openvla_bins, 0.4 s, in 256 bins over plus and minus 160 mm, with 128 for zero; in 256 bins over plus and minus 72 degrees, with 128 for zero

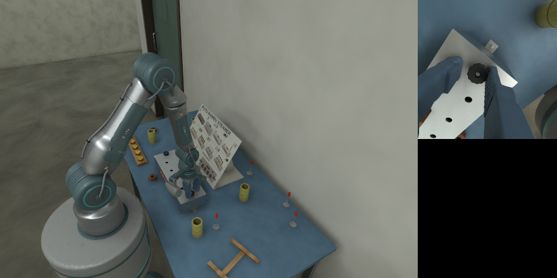R -91 258 1193, -1 80 60, -62 46 -63, 39. Base. Camera 1009, 1 -80 -60

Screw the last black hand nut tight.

128 128 128 128 126 127 0 128 128 128
